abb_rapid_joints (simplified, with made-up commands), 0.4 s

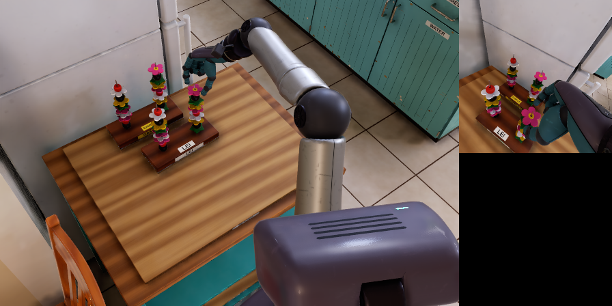R joints 35 42 19 63 31 58 -44, 673 -118 231, -6 37 -93, 96 26 4, 29, tips 15 16 124, 15 75 125, 6 44 66, -10 41 59, -21 40 54. Torso joints 664. Base. Camera -91 335 1141, 47 -35 -81, -58 -82 2
MoveAbsJ [34.7,42.5,18.7,63.3,31.5,57.8,-44.0], v10, fine, tool0;
g_MoveTo 28.8;
Set_thumb [15.0,15.7,124.3];
Set_index [14.8,74.7,125.4];
Set_middle [6.3,44.4,66.3];
Set_ring [-9.6,40.5,59.5];
Set_little [-21.5,40.2,54.0];
Set_torso [664.4];
Set_base [0.0,0.0,0.0];

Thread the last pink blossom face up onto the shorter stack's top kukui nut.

MoveAbsJ [39.1,39.4,18.5,60.9,31.6,65.3,-43.9], v150, fine, tool0;
g_MoveTo 40.4;
Set_thumb [15.0,8.2,124.3];
Set_index [14.8,84.6,125.3];
Set_middle [6.3,43.7,73.3];
Set_ring [-9.5,40.5,63.0];
Set_little [-20.6,38.8,59.0];
